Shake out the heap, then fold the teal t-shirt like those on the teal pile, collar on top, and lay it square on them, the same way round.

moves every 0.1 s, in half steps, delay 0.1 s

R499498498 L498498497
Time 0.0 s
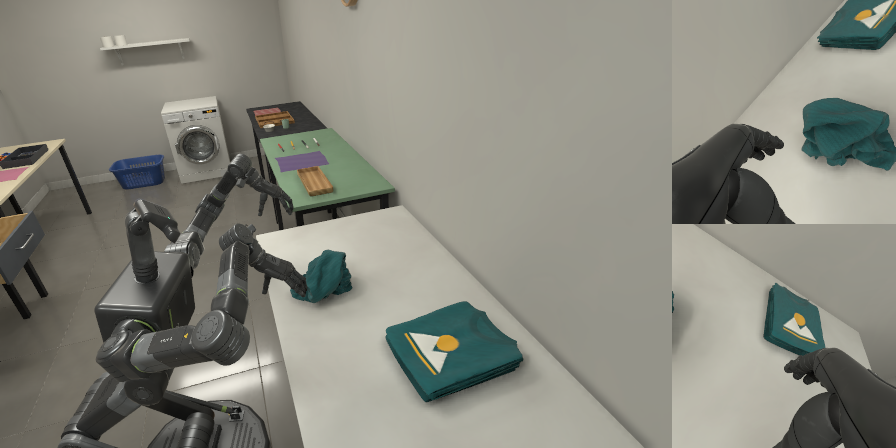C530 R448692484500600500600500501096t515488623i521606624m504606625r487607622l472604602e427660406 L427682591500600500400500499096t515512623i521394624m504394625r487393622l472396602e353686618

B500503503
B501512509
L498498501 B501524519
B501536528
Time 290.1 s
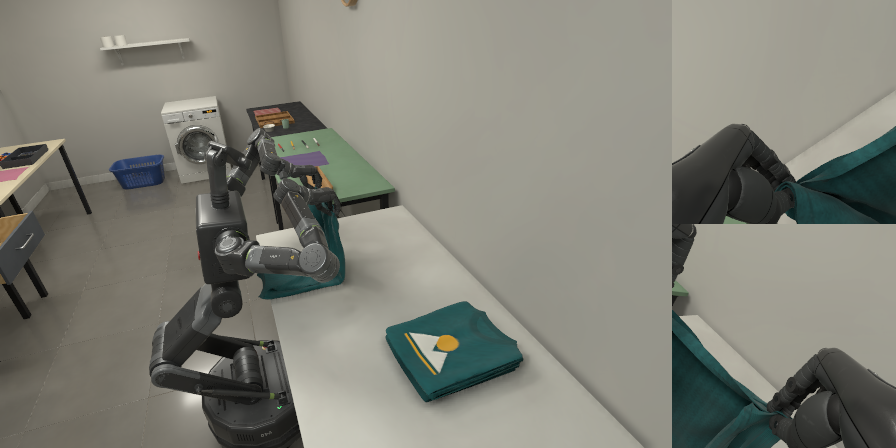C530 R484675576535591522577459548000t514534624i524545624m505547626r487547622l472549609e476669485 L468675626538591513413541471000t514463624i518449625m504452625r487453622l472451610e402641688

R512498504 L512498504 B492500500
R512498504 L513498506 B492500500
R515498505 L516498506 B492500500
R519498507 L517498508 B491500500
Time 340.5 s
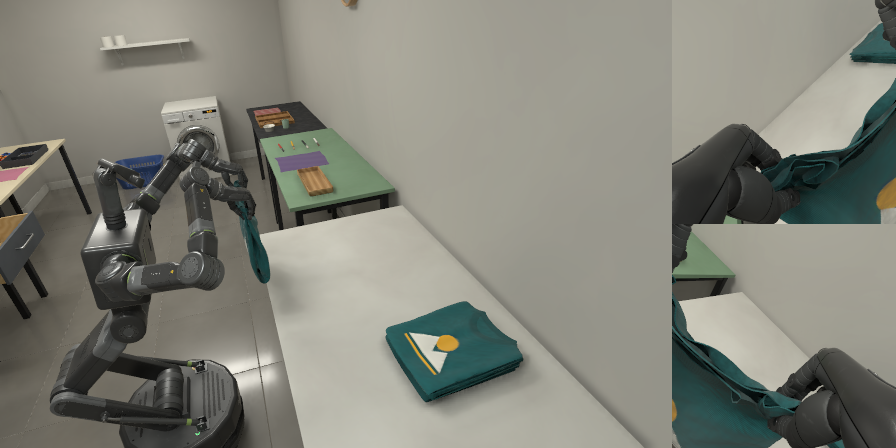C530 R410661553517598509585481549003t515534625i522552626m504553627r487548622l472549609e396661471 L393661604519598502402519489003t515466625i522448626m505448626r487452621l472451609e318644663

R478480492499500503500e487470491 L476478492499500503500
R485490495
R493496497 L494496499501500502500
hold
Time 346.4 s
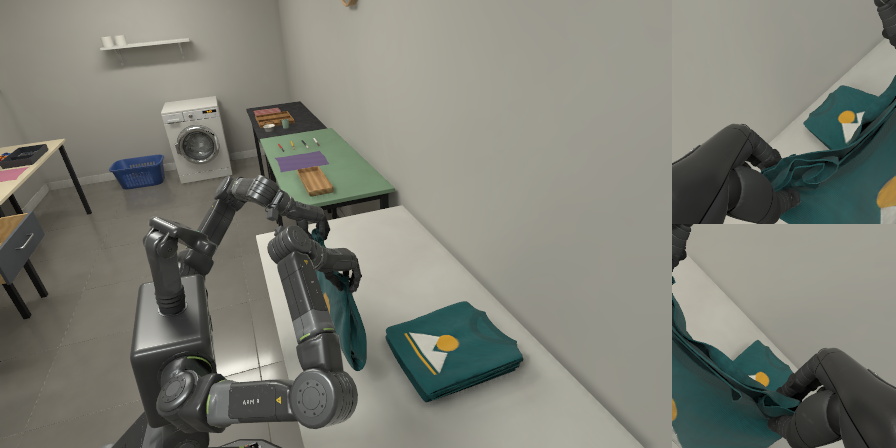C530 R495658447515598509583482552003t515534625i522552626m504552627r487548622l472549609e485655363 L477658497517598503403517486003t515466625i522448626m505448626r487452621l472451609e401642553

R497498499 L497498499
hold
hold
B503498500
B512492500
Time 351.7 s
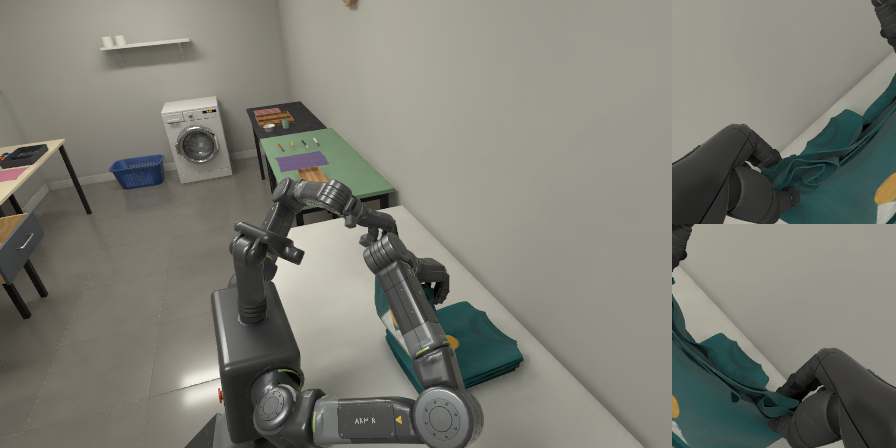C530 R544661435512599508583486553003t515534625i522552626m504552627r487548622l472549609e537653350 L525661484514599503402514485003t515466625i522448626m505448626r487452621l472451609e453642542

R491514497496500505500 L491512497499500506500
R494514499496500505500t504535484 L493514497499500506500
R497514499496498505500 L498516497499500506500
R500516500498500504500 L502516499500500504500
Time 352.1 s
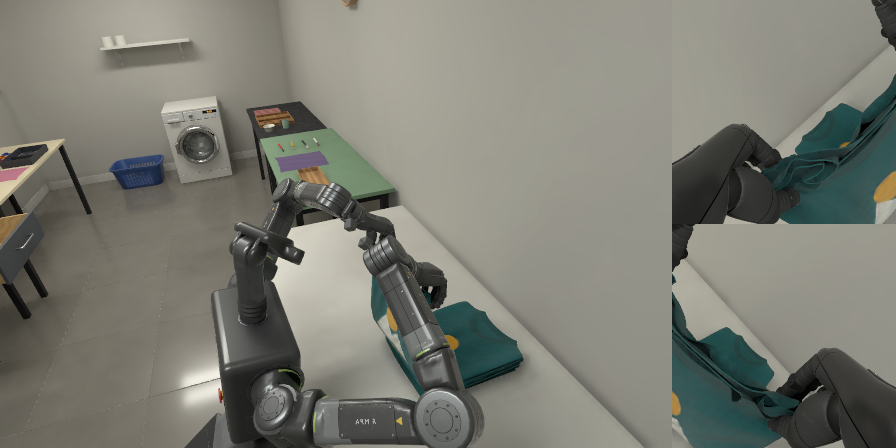C530 R542664434509599506583489554003t515534625i522552626m504552627r487548622l472549609e537654350 L523664484511599502402511484003t515466625i522448626m505448626r487452621l472451609e453642543

R503516501498500504500 L503516501500500504500
R504516500498500504500 L504516502500500504500
R506516501498500504500 L506516501499500506500
R509518503498500504500 L509518503
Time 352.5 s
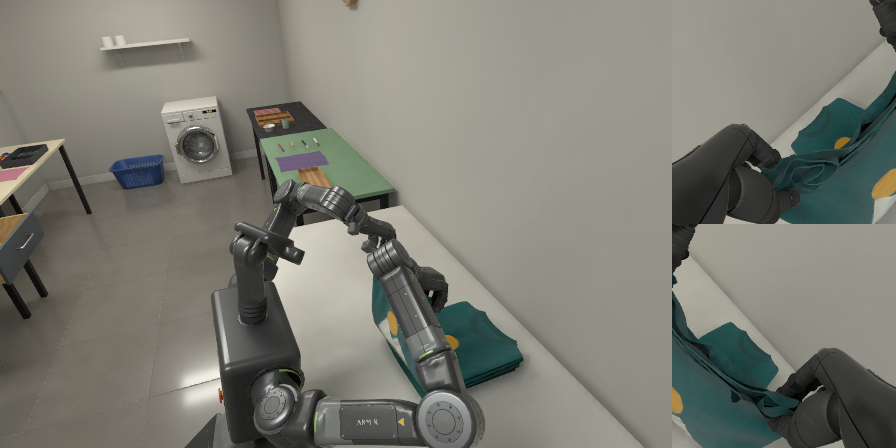C530 R543668434506600504584493554003t515534625i522552626m504552627r487548622l472549609e538656350 L524668484507600502402508484003t515466625i522448626m505448626r487452621l472451609e454644543

R513518506498500504500 L513518506499500506500
R516518506498500504500 L516518506
R518516505498500504500 L518516505500500504500
R519516507497500502500 L519516507500500504500
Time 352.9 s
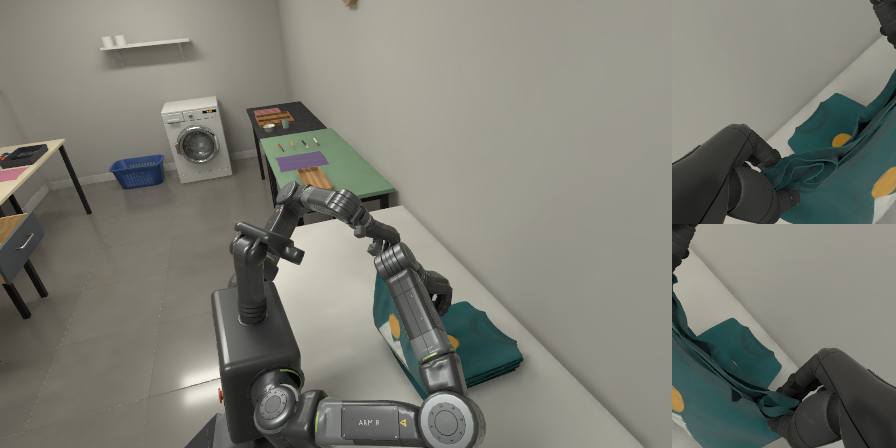C530 R546672435503600503584496554003t515534625i522552626m504552627r487548622l472549609e539658351 L527672485504600501401504484003t515466625i522448626m505448626r487452621l472451609e456646543

R519512507497500502500 L519514507
R520512509 L520512509499500503500
R519512507498500504500 L520512509499500503500e508502497
R518510505 L516508506499500503500
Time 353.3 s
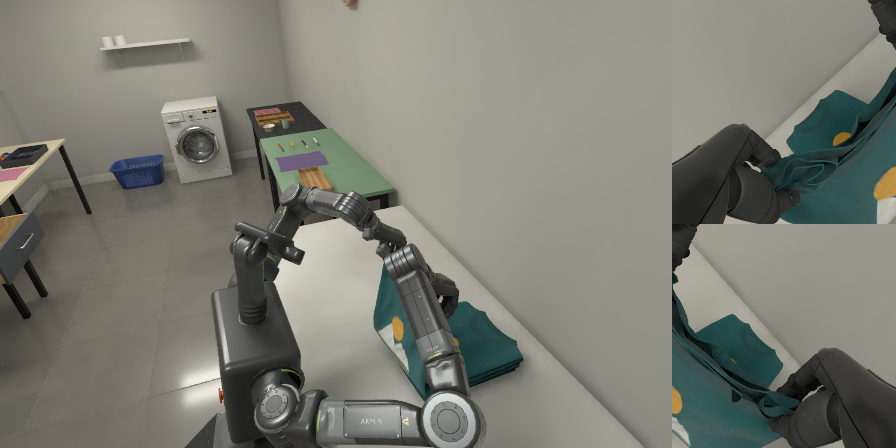C530 R550675437502600501584498554003t515534625i522552626m504552627r487548622l472549609e540660352 L531675486502600501401502484003t515466625i522448626m505448626r487452621l472451609e458648543

R512506504 L511504502
hold
L500498500
hold
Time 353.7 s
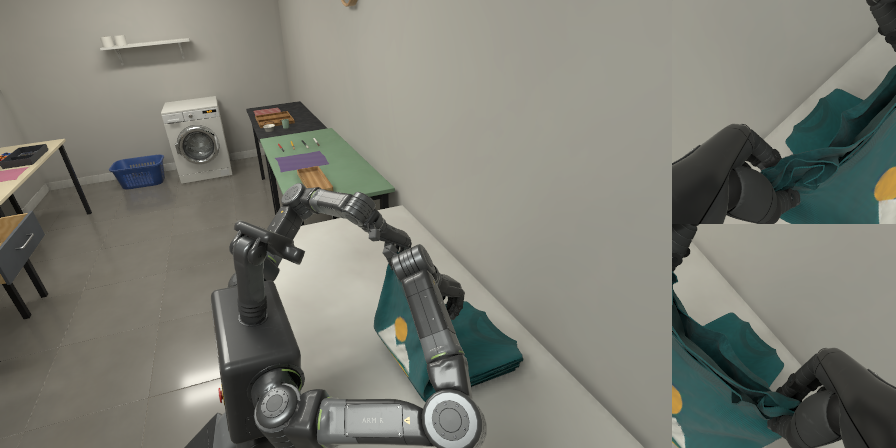C530 R553677438500600500584500554003t515534625i522552626m504552627r487548622l472549609e540661353 L534677487500600500401500484003t515466625i522448626m505448626r487452621l472451609e459648542

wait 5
L497498499
hold
hold
R506498501498500501500 L504498502499500503500
R512498504 L512498504
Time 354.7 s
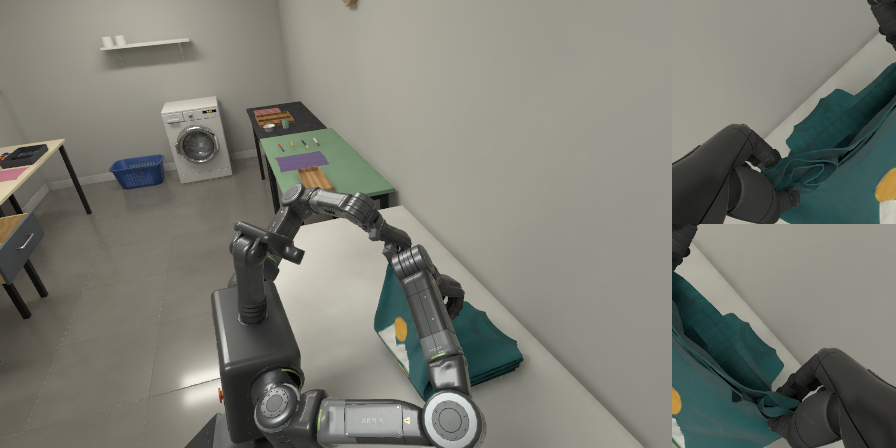C530 R553677438500600500584500554003t515534625i522552626m504552627r487548622l472549609e540661353 L534677487500600500401500484003t515466625i522448626m505448626r487452621l472451609e459648542

R522500508498500504500 L522500508499500503500
R525500510498500504500 L525502510500500504500
R528502510498500504500 L528502510499500506500
R528502510498500504500 L528502510499500506500
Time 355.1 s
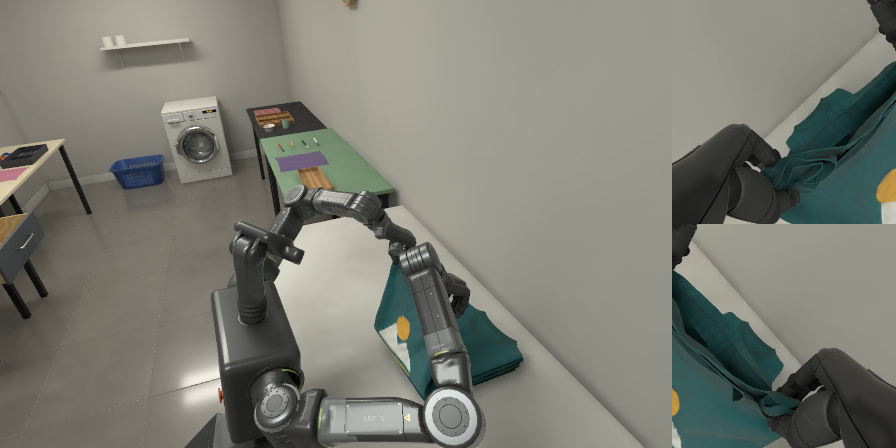C530 R557677440498600499584502554003t515534625i522552626m504552627r487548622l472549609e541662355 L538677489498600500401498484003t515466625i522448626m505448626r487452621l472451609e462648541

R528504510496500505500 L528502510499500506500
R528504510 L528504510
R528506510498500504500 L528506510500500504500
R528508510498500504500 L528508510500500504500
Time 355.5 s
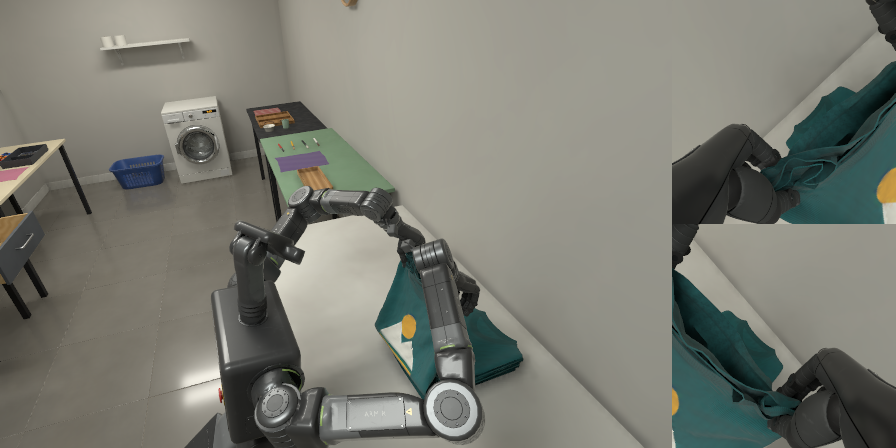C530 R563678442495600497584506554003t515534625i522552626m504552627r487548622l472549609e542662358 L544678491494600499401494484003t515466625i522448626m505448626r487452621l472451609e466649540

R526510512498500504500 L528510510
R525512510498500504500 L526512512499500503500
R525514510 L525514510498500504500
R524516508498500501500 L524516508498500504500e515504490
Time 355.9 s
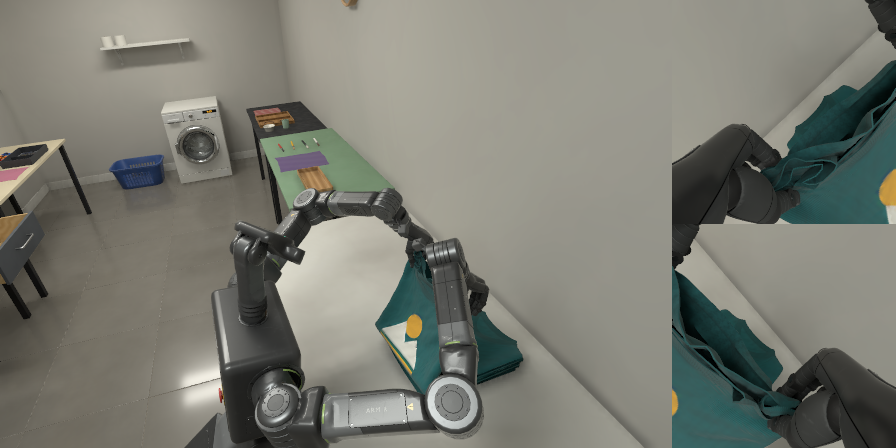C530 R568681444492600495583509554003t515534625i522552626m504552627r487548622l472549609e543663362 L550681494491600499402491484003t515466625i522448626m505448626r487452621l472451609e469651538

R523518506497500502500e501502509 L522518508500500504500
R522518508498500504500 L522518508
R522518508 L522518508499500503500
R519522507498500501500 L520522509499500503500
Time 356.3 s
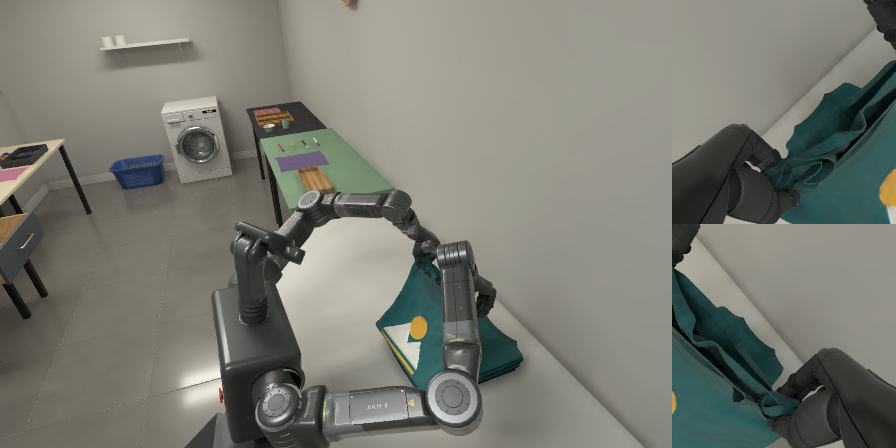C530 R574684446490599493583512554003t515534625i522552626m504552627r487548622l472549609e543664364 L555684495488599498402488484003t515466625i522448626m505448626r487452621l472451609e472652536

R516518506498500501500 L516516506499500503500
R510512505 L509512503
R503504501498500501500
hold
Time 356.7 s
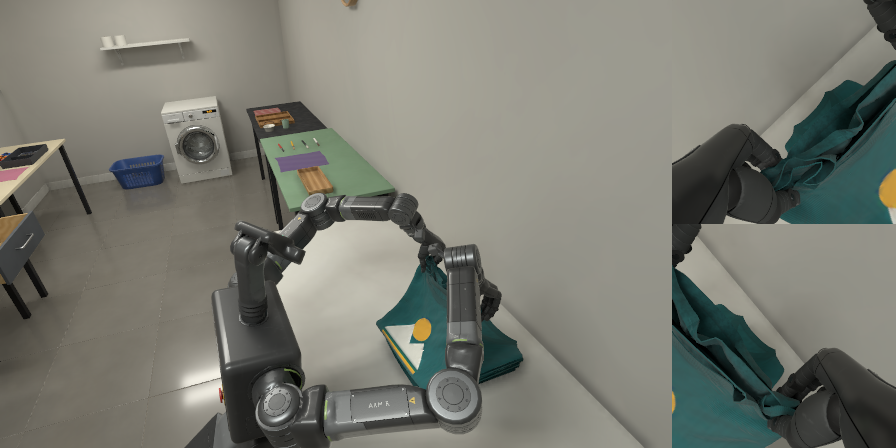C530 R577689448489599493583513554003t515534625i522552626m504552627r487548622l472549609e544666366 L558688497486599498402486484003t515466625i522448626m505448626r487452621l472451609e475654535

L497496499
hold
hold
hold
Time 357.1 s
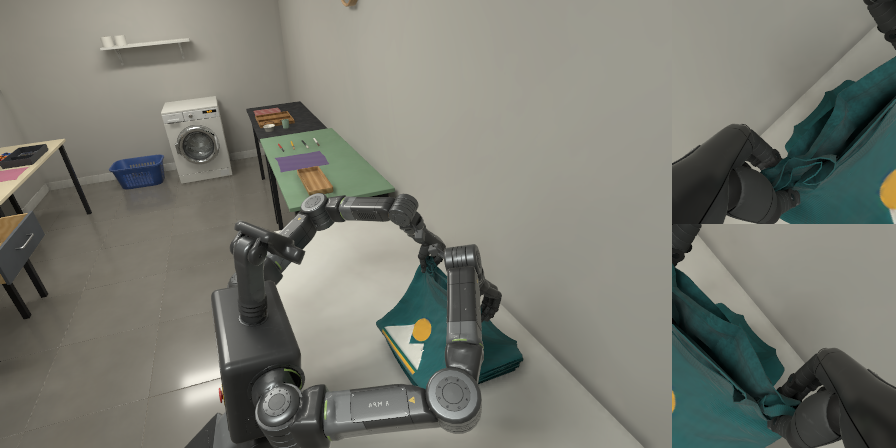C530 R577689447488599492583514554003t515534625i522552626m504552627r487548622l472549609e544666367 L558689497487599498402487484003t515466625i522448626m505448626r487452621l472451609e475654535

hold
hold
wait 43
R500494500499500503500 L500494500499500503500
R503490501498500504500 L503490501499500506500
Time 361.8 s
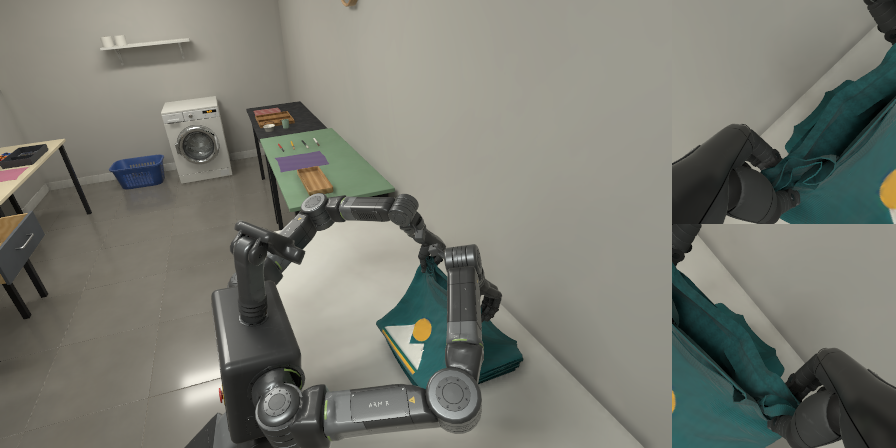C530 R577689447488599492583514554003t515534625i522552626m504552627r487548622l472549609e544666367 L558689497487599498402486484003t515466625i522448626m505448626r487452621l472451609e475654535

R507484503495500508500 L506484501499500510500
R509480503494500509500 L508480502500500512500
R509478503492500510500 L509478503499500513500
R509478503492500510500 L509478503499500513500
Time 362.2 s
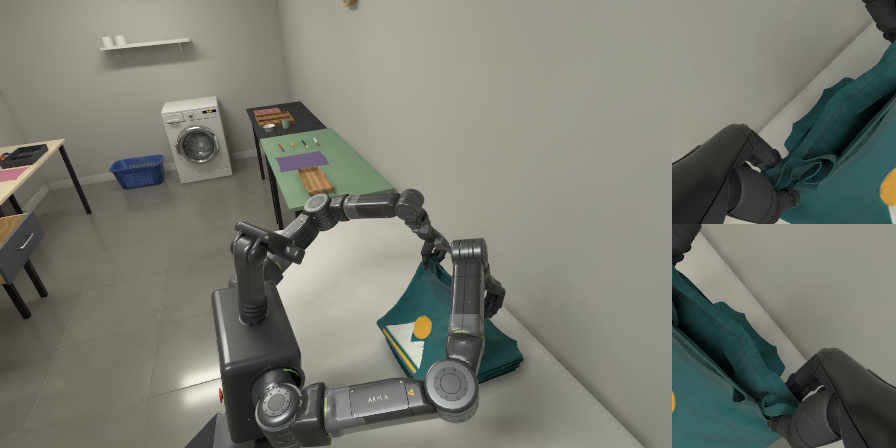C530 R579686448483598489582520553003t515534625i522552626m504552627r487548622l472549609e543664370 L560686497480598497403480484003t515466625i522449626m505448626r487452621l472451609e477653532

R509478503494500509500 L508480505499500513500
R508480505495500510500 L508480502498500511500
R504482502494498509500 L506482501498500508500
R503486501496500505500 L503486501500500507500
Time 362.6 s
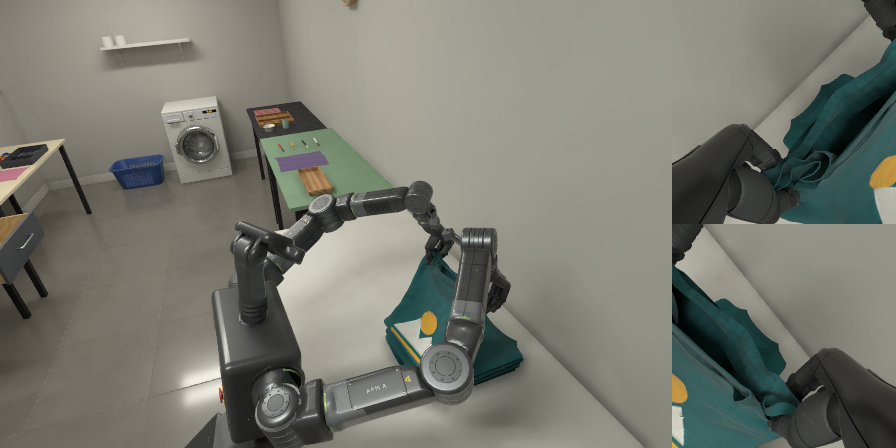C530 R581682449476596485580529552003t515533625i522552626m504552627r487548622l472549609e542661377 L562682498472596495405471485003t515466625i522449626m505448626r487452621l472451609e482651526

R500490500497500502500 L500492500
R499496498
hold
hold
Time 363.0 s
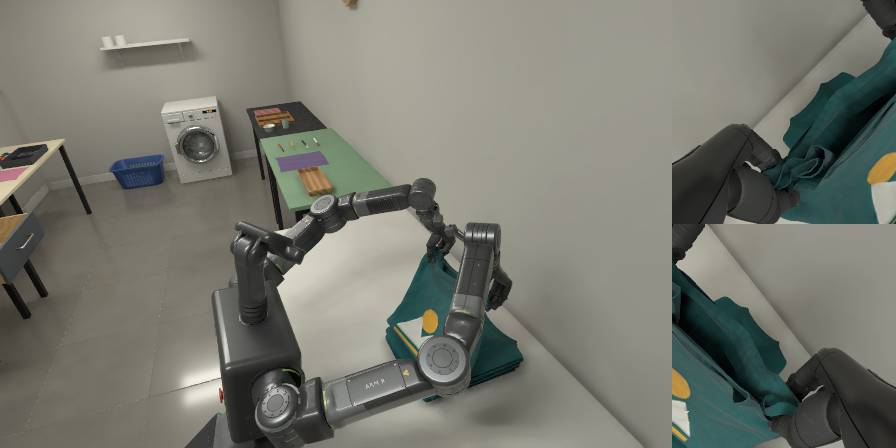C530 R581681449474595483580531552003t515533625i522552626m504552627r487548622l472549609e542659380 L562681498470595495406469485003t515466625i522449626m505448626r487452621l472451609e483650524

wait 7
R493488497502500499500 L493488497499500498500
R487478494502500496500 L488478496500500496500
R480466491505500492500 L478466492502500492500
R474460488506500491500 L473460491503500491500
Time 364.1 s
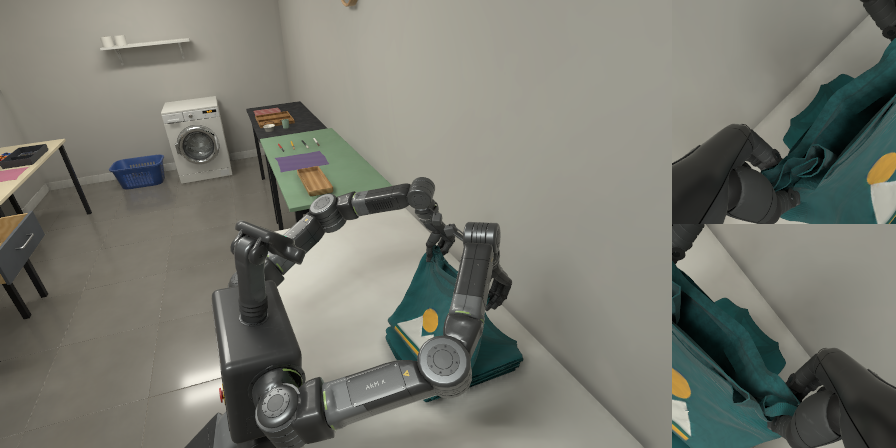C530 R581679449475595484580530552003t515533625i522552626m504552627r487548622l472549609e542659379 L561680498471596495406470485003t515466625i522449626m505448626r487452621l472451609e482650525

R470458486506500491500 L469458489502500489500
R468458487506500491500 L469458489502500489500e472482516
R465462487506500491500 L466460488502500489500e469478515
R464464485506500491500 L464464488502500489500
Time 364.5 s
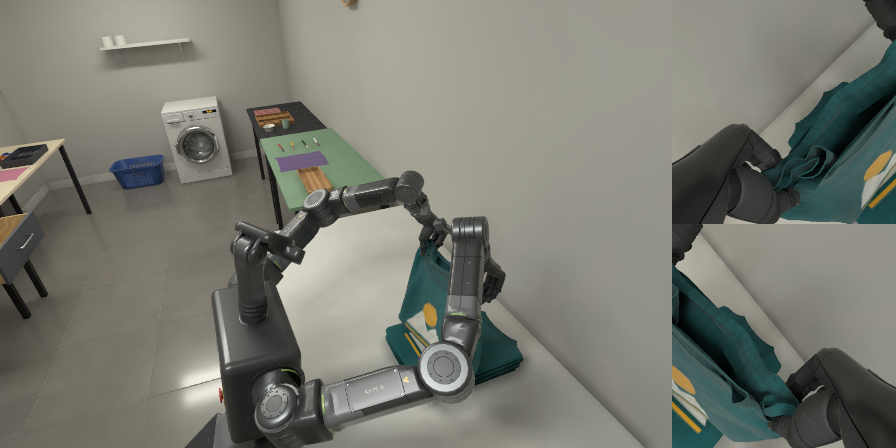C530 R575672447482598488582522553003t515534625i522552626m504552627r487548622l472549609e541656374 L556672496478598497404478484003t515466625i522449626m505448626r487452621l472451609e477646528

R460468483505500490500e495486470 L460468485501500487500
R459470484507500488500e493488464 L457470485501500487500
R456474483508500490500 L455474481502502489500
R455476481506500491500 L453476483502502489500
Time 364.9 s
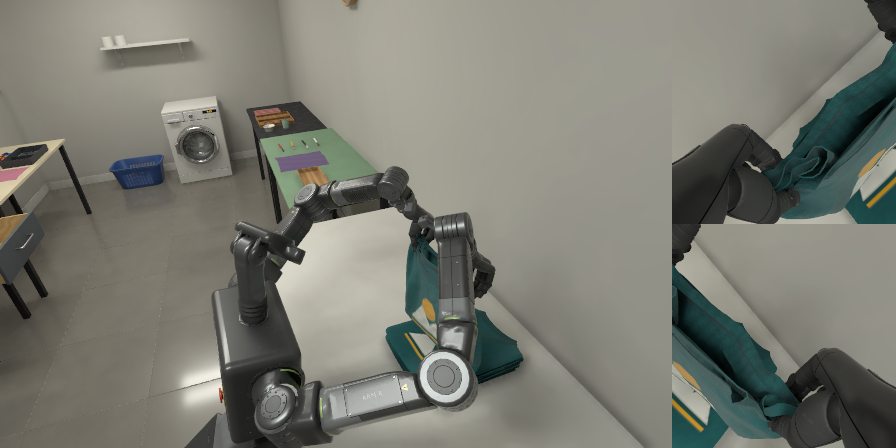C530 R568666444489599492583513554003t515534625i522552626m504552627r487548622l472549609e540654367 L549666494487599498402487484003t515466625i522449626m505448626r487452621l472451609e471643532

R454478480506500491500 L453480483501500490500
R455482481506500491500 L453482483501500490500
R453484483506500491500 L453486483502500489500
R452488481505500490500 L453488483502500489500
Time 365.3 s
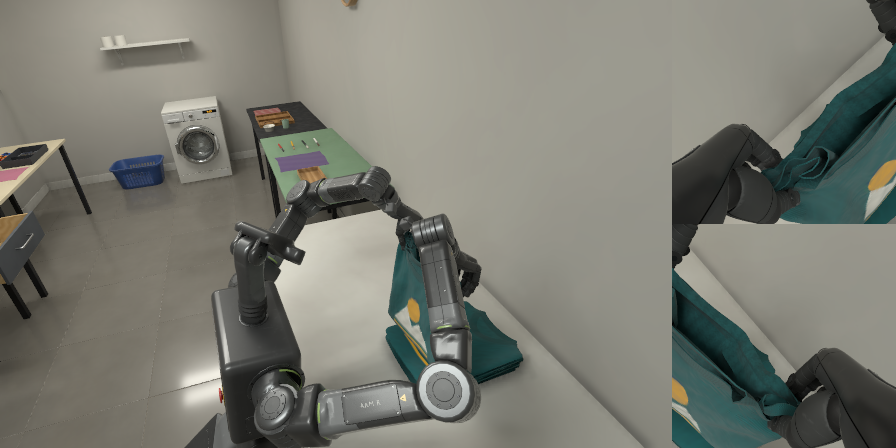C530 R560662441496600497584505554003t515534625i522552626m504553627r487548622l472549609e539653361 L541662490495600499401495484003t515466625i522448626m505448626r487452621l472451609e464642536

R458494482505500492500 L456492483501500490500e471494514
R461496484503500493500 L461496484500500493500e474494512
R465498487504500495500 L465500487501500494500
R467500486504498495500 L466500488501500494500
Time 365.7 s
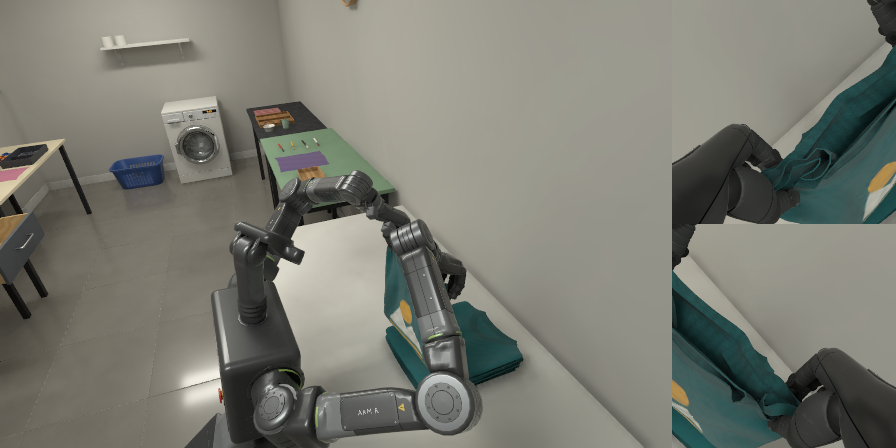C530 R552661438502600501584498554003t515534625i522552626m504553627r487548622l472549609e538653356 L532661487502600500401502484003t515466625i522448626m505448626r487452621l472451609e458641539

R467502486504498495500 L465500487501500494500
R465500487502500496500 L465500487501500494500
R465500487503500493500 L465500487501500494500
R465502487503500493500 L465502487502500492500
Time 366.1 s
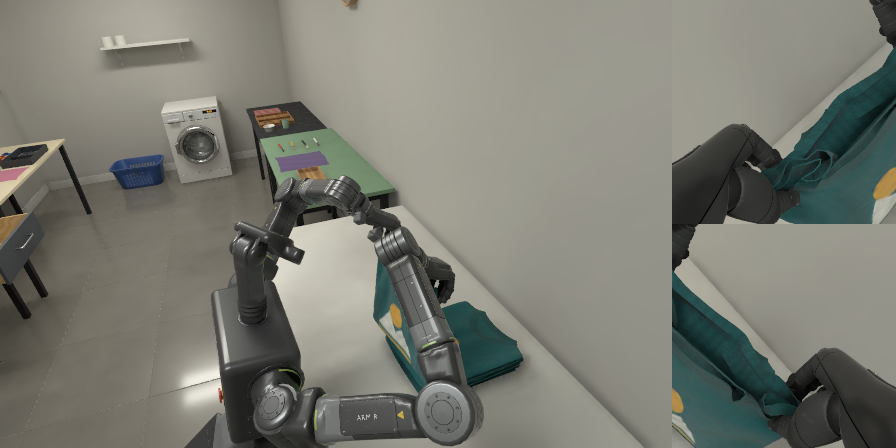C530 R545661435505600504584494555003t515534625i522552626m504553627r487548622l472549609e538653353 L526661484506600501401506484003t515466625i522448626m505448626r487452621l472451609e455641541

R464504485505500492500 L465504487502500492500
R465504487506500494500 L466504488502500492500
R471506488504500495500e495500482 L472506490500500493500
R477510491e494496487 L477508491
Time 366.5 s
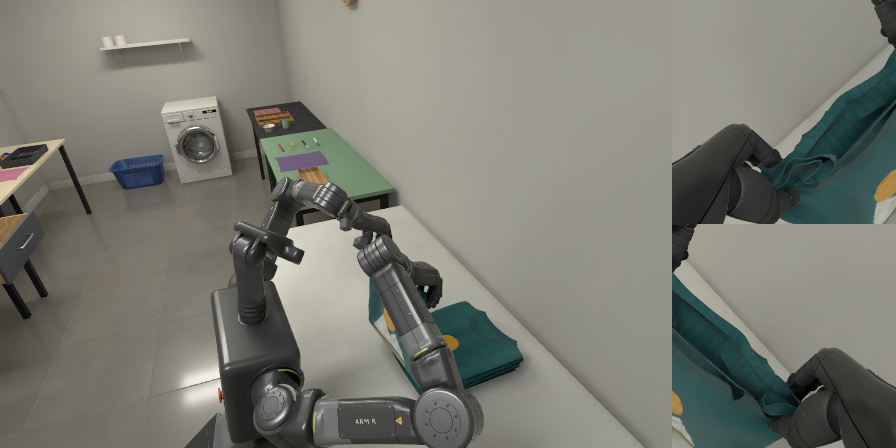C530 R539662433510599507583488554003t515534625i522552626m504553627r487548622l472549609e537653349 L520662482512599502402512484003t515466625i522448626m505448626r487452622l472451609e451641543

R484512494 L484512494
R488512496 L488514496
R491514497 L491516497
R492516495 L491516497
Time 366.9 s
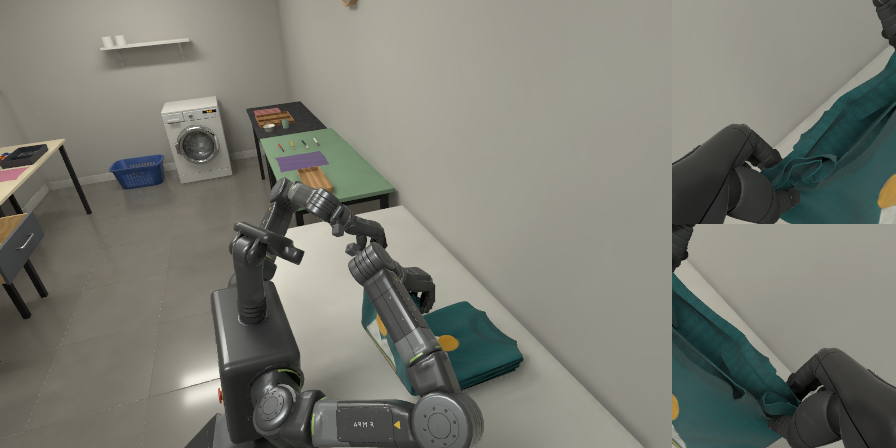C530 R535665431511599507583487554003t515534625i522552626m504553627r487548622l472549609e536653347 L517665481514599502402514484003t515466625i522448626m505448626r487452622l472451609e450642544

R495514496 L493512497
R496508498 L496508498e494498502
R497504499
hold
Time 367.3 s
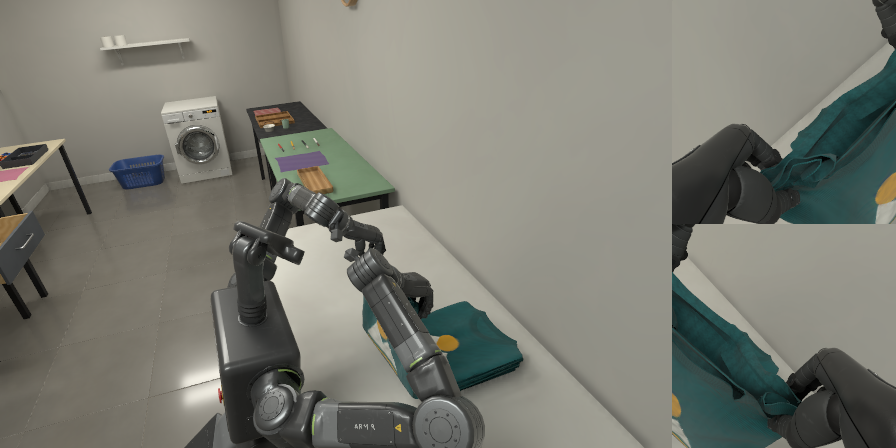C530 R535668431511599507583487554003t515534625i522552626m504553627r487548622l472549609e536655347 L516668481513599502402514484003t515466625i522448626m505448626r487452622l472451609e449643544

L497498499
hold
hold
hold
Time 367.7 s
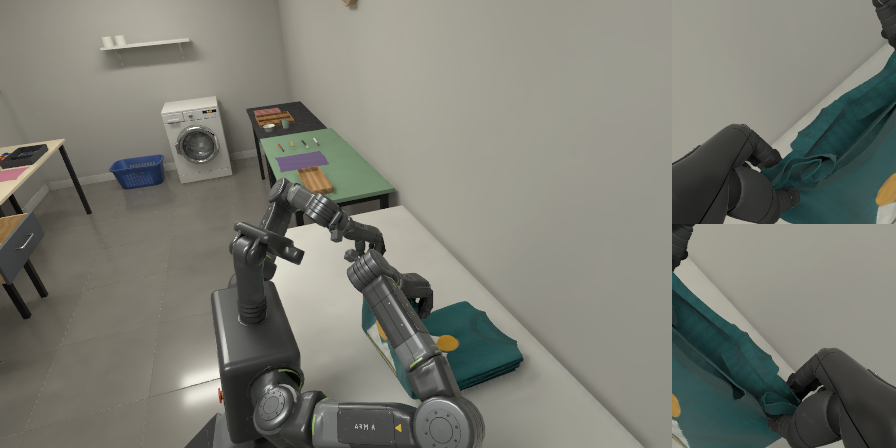C530 R535668431511599507583487554003t515534625i522552626m504553627r487548622l472549609e536655347 L516668481513599502402514484003t515466625i522448626m505448626r487452622l472451609e449642544

hold
hold
hold
hold
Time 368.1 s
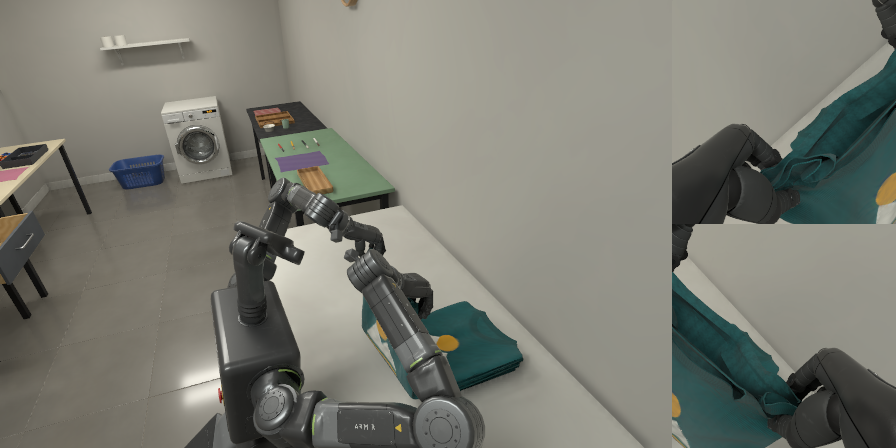C530 R535668431511599507583487554003t515534625i522552626m504553627r487548622l472549609e536655347 L516668481513599502402514484003t515466625i522448626m505448626r487452622l472451609e449642544

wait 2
R499500498 L499502498
R500506500 L500506500
R503512501498500501500 L503512501501500502500
R506514501 L504514502499500503500
R508514502499500503500 L507514503500500504500
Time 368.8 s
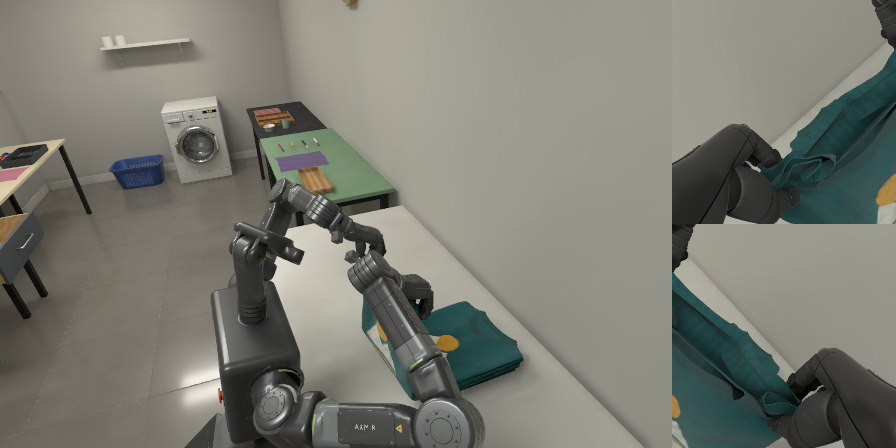C530 R535670431511599507583487554003t515534625i522552626m504553627r487548622l472549609e537656347 L516670481513599502402513484003t515466625i522448626m505448626r487452622l472451609e449643544

R509514503498500504500 L510512505500500504500
R516512506496500505500 L518512505499500506500
R523510509494500506500 L524512508497500507500
R529508512495500508500 L528508510498500508500
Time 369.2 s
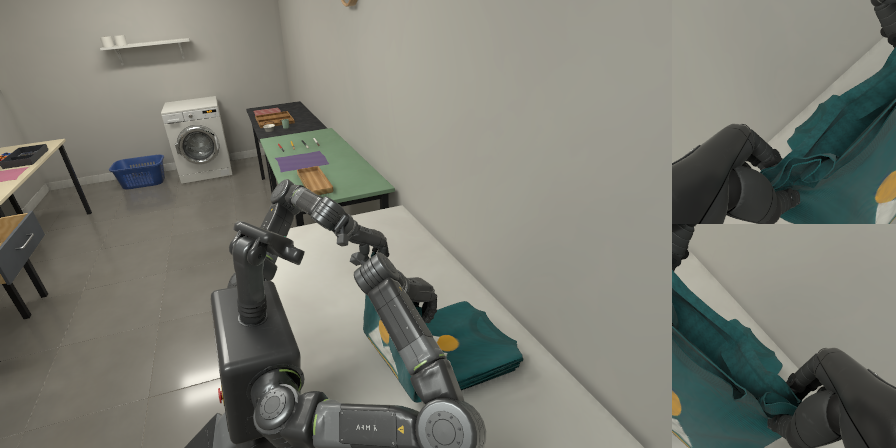C530 R537673432508600505583490554003t515534625i522552626m504553627r487548622l472549609e538658347 L518673482510600502402510484003t515466625i522448626m505448626r487452622l472451609e451645545

R531506511497500507500 L531506511500500507500
R531504511496500505500 L531504511500500507500
R531504511496500505500 L531504511499500506500
R529506512496500505500 L529504512499500506500
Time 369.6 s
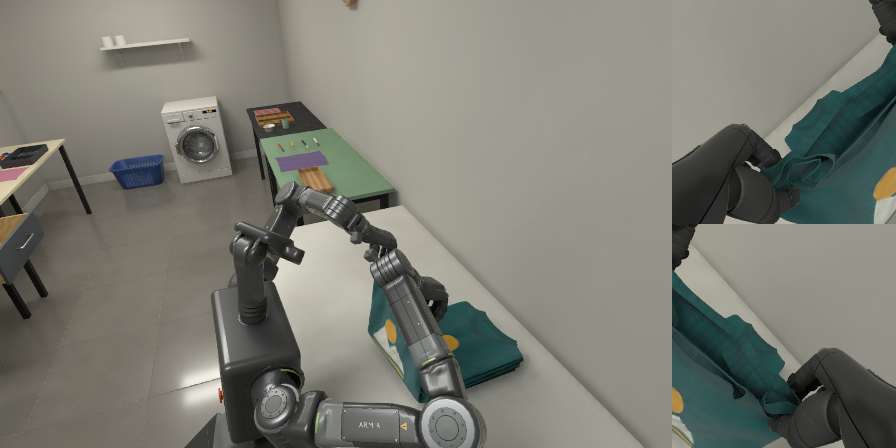C530 R544675435503600502584496554003t515534625i522552626m504553627r487548622l472549609e539659349 L525675484504600501401504484003t515466625i522448626m505448626r487452622l472451609e455646544

R529508512498500504500 L529506512499500506500
R531510511496500505500 L531510511500500507500
R534512512495500508500 L534514512499500510500e521504491
R532516513494500509500 L532516513499500510500e520502490
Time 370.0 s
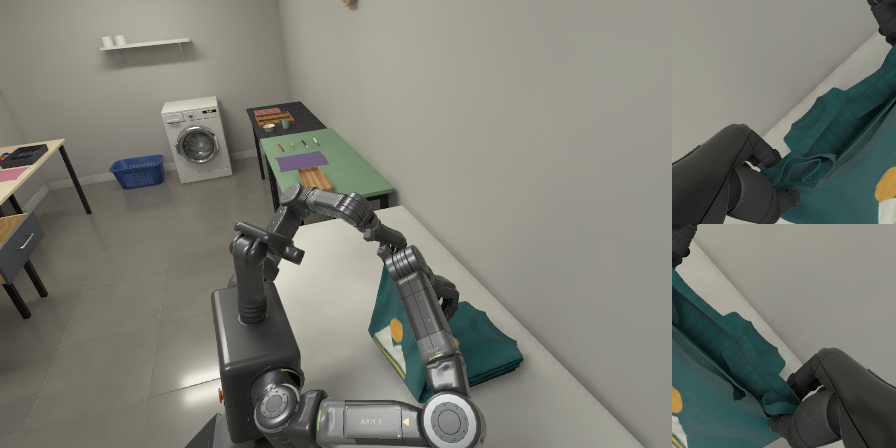C530 R550677437499600499584501555003t515534625i522552626m504553627r487548622l472549609e540661352 L531677486499600500401499484003t515466625i522448626m505448626r487452621l472451609e459648543

R531518511494500509500 L532516513498500508500
R528518510495500508500 L528518510498500508500
R528518510495500508500 L528518510498500508500
R528520510495500508500 L528520510499500510500
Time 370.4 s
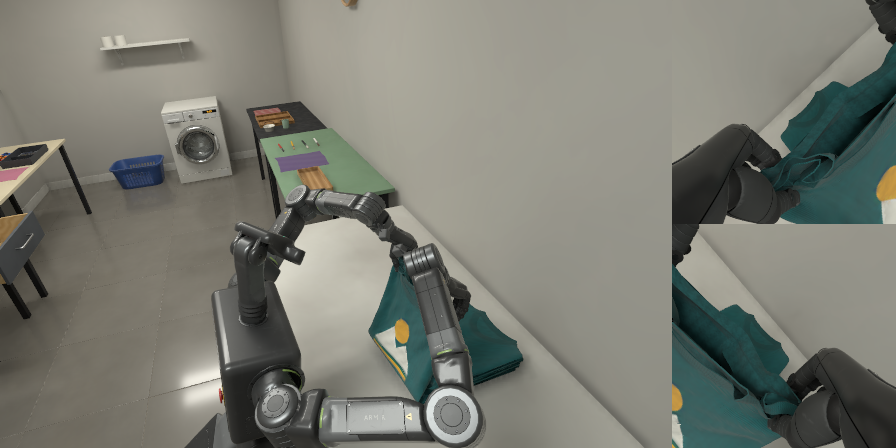C530 R557681439493600495584509554003t515534625i522552626m504553627r487548622l472549609e541663356 L538681489492600499402492484003t515466625i522448626m505448626r487452621l472451609e463649541

R529522512495500508500 L531522511499500510500
R529522512494500506500e504504517 L529522512498500508500
R528522510494500506500 L528520510498500508500
R528522510496500505500 L528522510498500508500
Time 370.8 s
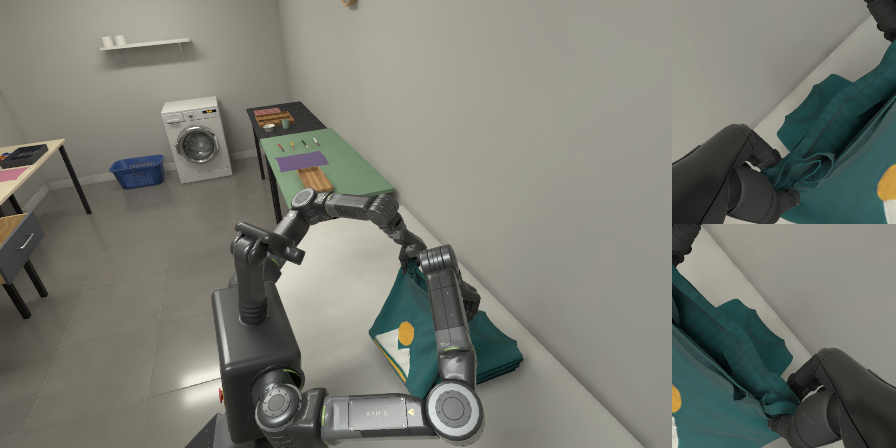C530 R563685442487599492583515554003t515534625i522552626m504553627r487548622l472549609e543665360 L544685491485599498402485485003t515466625i522448626m505448626r487452621l472451609e468651539

R528522510497500507500 L527522509500500507500
R528524510497500507500 L528524510500500507500
R525524510496500505500 L528524510499500506500
R525524510496500505500 L525526510499500506500
